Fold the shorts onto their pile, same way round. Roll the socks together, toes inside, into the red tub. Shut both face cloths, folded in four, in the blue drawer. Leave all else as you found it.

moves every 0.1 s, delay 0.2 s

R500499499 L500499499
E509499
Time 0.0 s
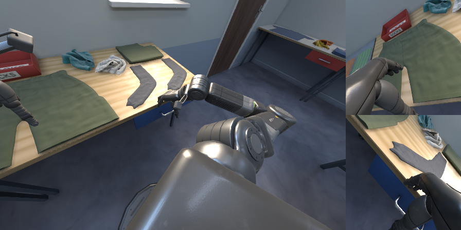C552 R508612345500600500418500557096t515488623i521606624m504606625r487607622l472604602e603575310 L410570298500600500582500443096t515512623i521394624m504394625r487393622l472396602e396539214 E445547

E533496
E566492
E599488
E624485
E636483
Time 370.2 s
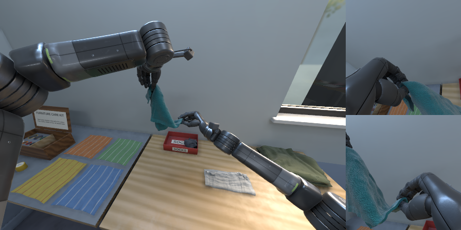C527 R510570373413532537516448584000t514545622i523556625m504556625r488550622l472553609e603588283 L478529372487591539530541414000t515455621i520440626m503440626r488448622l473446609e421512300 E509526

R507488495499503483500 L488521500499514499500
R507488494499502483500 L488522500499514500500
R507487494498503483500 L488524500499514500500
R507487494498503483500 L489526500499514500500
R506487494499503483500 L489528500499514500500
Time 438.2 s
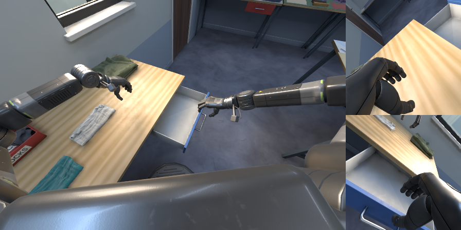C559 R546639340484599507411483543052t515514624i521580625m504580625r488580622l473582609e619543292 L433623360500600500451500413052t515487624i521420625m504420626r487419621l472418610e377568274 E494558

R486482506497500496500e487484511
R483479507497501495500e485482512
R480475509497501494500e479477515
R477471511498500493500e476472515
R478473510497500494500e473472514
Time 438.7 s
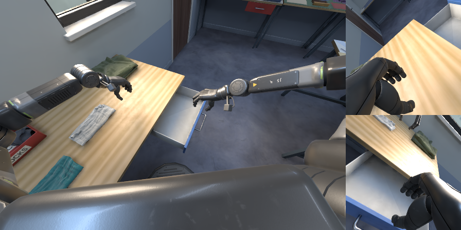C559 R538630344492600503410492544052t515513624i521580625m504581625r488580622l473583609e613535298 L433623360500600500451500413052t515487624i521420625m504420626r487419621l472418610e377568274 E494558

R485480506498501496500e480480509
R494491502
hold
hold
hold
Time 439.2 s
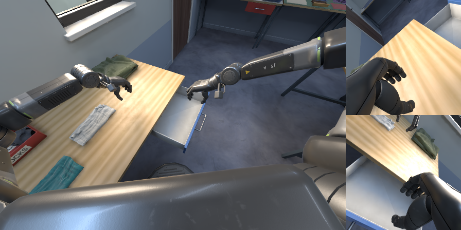C559 R532620348500600500410500544052t515513624i521580625m504581625r488580622l473583609e604524303 L433623359500600500451500413052t515487624i521420625m504420626r487419621l472418610e378568274 E494558

R500499499
hold
R499499500
hold
hold
hold
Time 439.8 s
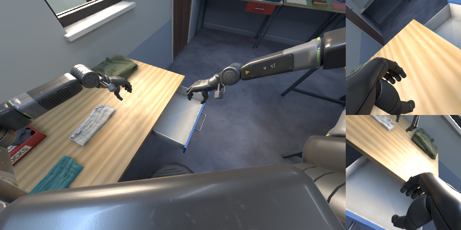C559 R531621348500600500410500544052t515513624i521580625m504581625r488580622l473583609e603524303 L433623360500600500451500413052t515487624i521420625m504420626r487419621l472418610e377568274 E494558

B500500501
B500501507
B501501516
B502502526
B503503535
B503504544
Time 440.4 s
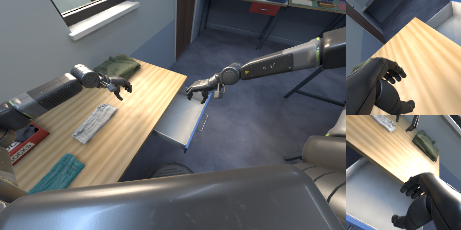C559 R531621348499600500410499544052t515513624i521580625m504581625r488580622l473583609e603524304 L433623360500600500451500413052t515487624i521420625m504420626r487419621l472418610e377568274 E494558

B503504552
B504505558
B504505565
B505506570
B505506574
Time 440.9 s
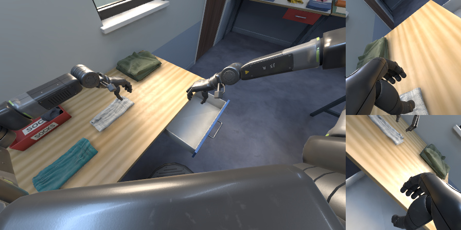C559 R531621348500600500410499544052t515513624i521580625m504581625r488580622l473583609e605524301 L433623360500600500451500413052t515487624i521420625m504420626r487419621l472418610e378568277 E494558

B505506577
B505506580
B505507581
B505507579
B505507578
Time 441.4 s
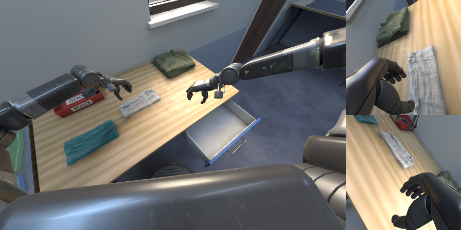C559 R531621348500600500410500544052t515513624i521580625m504581625r488580622l473583609e606524300 L433623359500600500451500413052t515487624i521420625m504420626r487419621l472418610e379568277 E494558

B505506577
B505506572
B504506567
B504505561
B503504555
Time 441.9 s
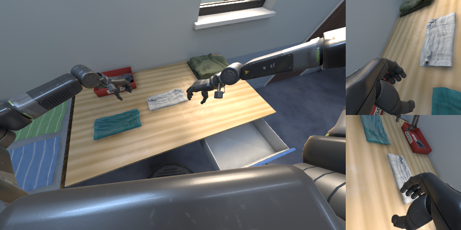C559 R531621348500600500410500544052t515513624i521580625m504581625r488580622l473583609e605524300 L433623359500600500451501413052t515487624i521420625m504420626r487419621l472418610e379568276 E494558

B503504548
B503504540
B502502530
B501501521
B501501512
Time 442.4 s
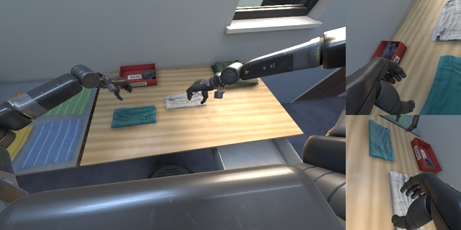C559 R531621348500600500410500544052t515513624i521580625m504581625r488580622l473583609e604524302 L433623359500600500451501413052t515487624i521420625m504420626r487419621l472418610e378568275 E494558

hold
hold
R500499499
hold
hold
E504497
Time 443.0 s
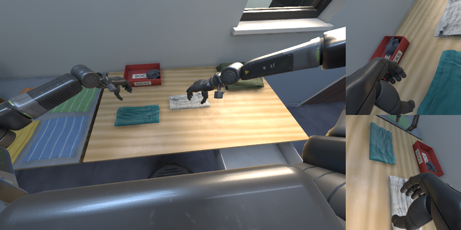C559 R531621348500600500410500544052t515513624i521580625m504581625r488580622l473583609e603524303 L433623360500600500451500413052t515487624i521420625m504420626r487419621l472418610e377568274 E494558

E516490
E525483
E524484
hold
hold
hold
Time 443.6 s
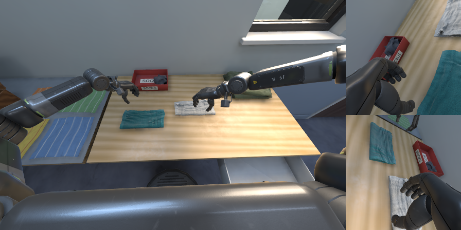C556 R540622344500600500414500551052t515513624i521580625m504581625r488580622l473583609e608525294 L443624364500600500444500417052t515487624i521420625m504420626r487419621l472418610e381569283 E499555

hold
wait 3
R500499500
R498499502501500501500
R496498505503499502500
R493497508504498503500
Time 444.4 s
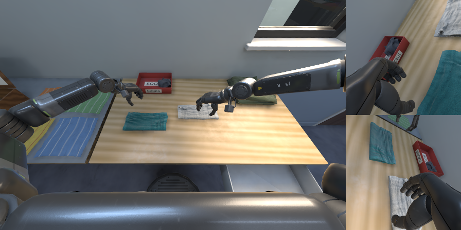C555 R543622343500600500415499553052t515513624i521580625m504581625r488580622l473583609e610525291 L447625365500600500442500419052t515487624i521420625m504420626r487419621l472418610e382570285 E500554

R490497512506498504500
R487496517507498505500e498510506
R485494521509497505500e497512507
R484493525511498506500e498516507
R484492528513499507500e500520506
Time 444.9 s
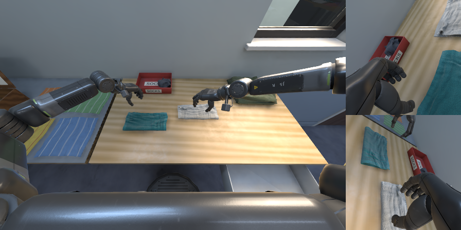C555 R538621350493599510414489550052t515513624i521580625m504581625r488580622l473583609e610529293 L447625365500600500442500419052t515487624i521420625m504420626r487419621l472418610e382570285 E500554

R485490531515500508500e499520506
R488488534516501508500
R491487537517503507500
R495485540518506506500
R499484541518508506500e498526504
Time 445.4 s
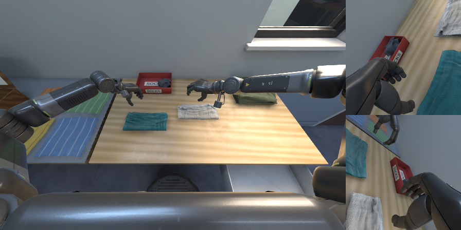C555 R530616367481593533416467544052t515513624i521580625m504581625r488580622l473583609e609539296 L447625365500600500442500419052t515487624i521420625m504420626r487419621l472418610e382570285 E500554

R505482540517511505500e500528502
R513483539515514503500e500526501
R519483537514516501500e499521500
R524485535512518499500e499520499
R530488531509520497500e498519500
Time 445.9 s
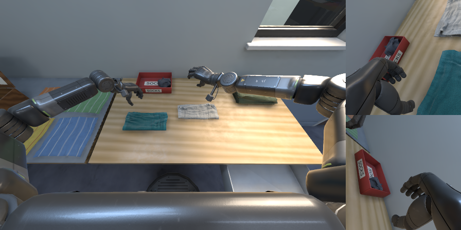C555 R532607389484577561428448546052t515513624i521580625m504581625r488580622l473583609e608550298 L447624364500600500442500419052t515487624i521420625m504420626r487419621l472418610e382569285 E500554

R533496525504520495500e498518500
R536500520500520494500e497516501
R537505514495519492500e497515500
R538510507490518491500e497514500
R537516500486515490500e497513500
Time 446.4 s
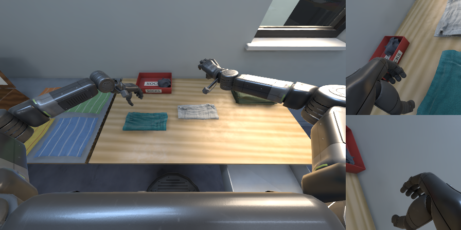C555 R549604404512572568443448564052t515513624i521580625m504581625r488580622l473583609e607560298 L447624365500600500442500419052t515487624i521420625m504420626r487419621l472418610e382569285 E500554

R534520494483511489500e497512500
R532522489481508489500e497513499
R528522485479504490500e497512499
R524522481477500491500e497512499
R519521479476496493500e496510500
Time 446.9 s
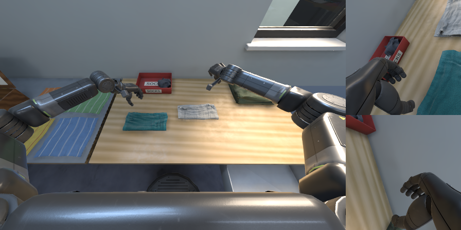C555 R568615402538583540453480586052t515513624i521580625m504581625r488580622l473583609e606567297 L447625365500600500442500419052t515487624i521420625m504420626r487419621l472418610e382570285 E500554

R515519477476492495500e496510500
R511516476477489498500e497508499
R507514475479486500500e497509499
R504511476481483503500e497509499
R501509476482481505500e497508499
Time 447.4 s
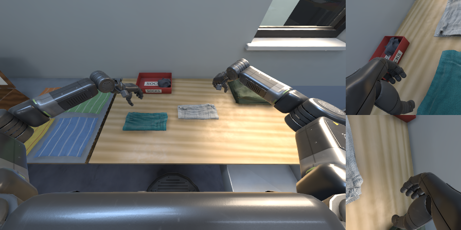C555 R577625389543590509443519580052t515513624i521580625m504581625r488580622l473583609e605572297 L447625364500600500442500419052t515487624i521420625m504420626r487419621l472418610e382570285 E500554

R499507477485481507500e497508500
R496503479487480509500e496507500
R495502480490480511500e497507500
R493499482493480512500e498506499
R494498484495482512500e497507499
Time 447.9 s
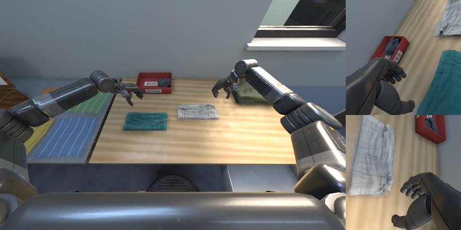C555 R576630377532595497418529549052t515513624i521580625m504581625r488580622l473583609e604576296 L447624365500600500442500419052t515487624i521420625m504420626r487419621l472418610e382569285 E500554

R494496486496483512500
R494496488498484512500
R494496489500486511500
R494495491500487511500
R495494492501489510500
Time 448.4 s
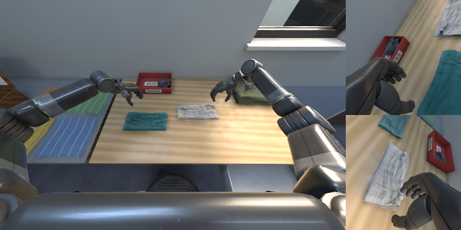C555 R572629370512599497402512518052t515513624i521580625m504581625r488580622l473583609e603579295 L447625365500600500442500419052t515487624i521420625m504420626r487419621l472418610e382570285 E500554

R496495494501491509500
R497496495501494506500
R498497496501496505500
R499497497501497503500
hold
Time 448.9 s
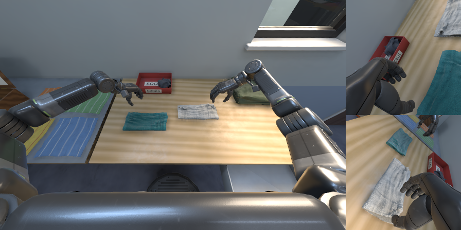C555 R569627368497600500400497502052t515513624i521580625m504581625r488580622l473583609e603580295 L447625365500600500442500419052t515487624i521420625m504420626r487419621l472418610e382570285 E500554

R499498499
hold
hold
hold
R500502499t500503500i500497500m500497500r500497500l500497500 L495503494500508500500t500496500i500504500m500504500r500504500l500502500
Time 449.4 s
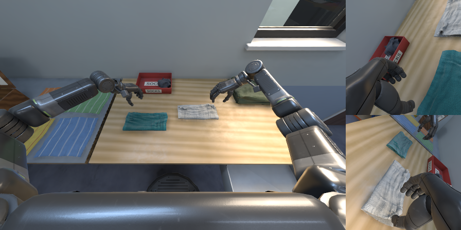C555 R569627367495600500400495500052t515513624i521580625m504581625r488580622l473583609e603581295 L447625365500600500442500419052t515487624i521420625m504420626r487419621l472418610e382570285 E500554

R500505499t500507500m500498500 L490507489500515499500t501494500i500502500m500502500l500504500
R500507498t500503500i500498500l500499500 L487509487501518499500t501483498i500508499m500505499r500504500
R500507498t500506500i500497500m500498500l499499500 L487508488501519499500t500499500i500501500m500501500
R500507499t500499500i500499500 L487508488500520499500t500490498i500507499m500505499
R500507499 L488508487500520499500t500506501i500499501m500501500
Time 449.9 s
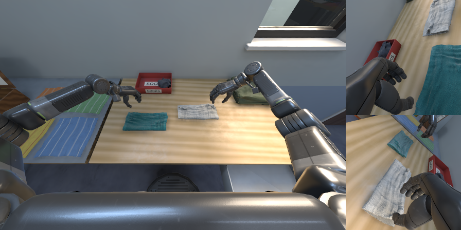C555 R569629367495600500400495500045t515518624i521578625m504579625r488578622l473580609e602582295 L443628361501600501427501432038t515477624i521425625m504423625r487423621l472421610e380570282 E500554

R501507499 L488509487501519499500
R501507499 L488508488501519499500
R500506499 L488508488501519499500
R500506499 L488508487501520499500m500499500
R500507499 L488509487500519499500
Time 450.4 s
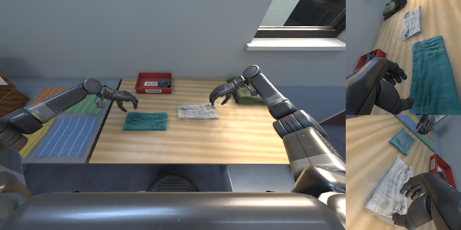C555 R569633367495600500400495500045t515517624i521577625m504577625r488578622l472579609e601583295 L437632355503600501408504460041t515481625i521425626m504425625r487424621l472422610e379573279 E500554

R500507499 L488508487500519500500
R500506499 L488508488501519500500
R500506499 L489508489501518499500e503501504
L493505492500512499500
hold
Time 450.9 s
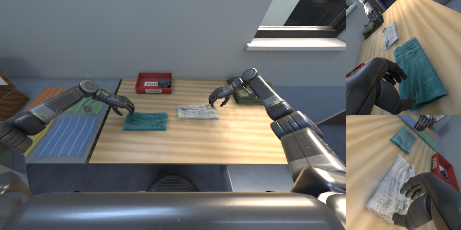C555 R569637367495600500400495500045t515517624i521577625m504577625r488578622l472579609e600584295 L430637349505600501400505493042t515482625i521425626m504424625r487424621l472422610e380576279 E500554

R501499499
hold
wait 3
L500500500
hold
hold
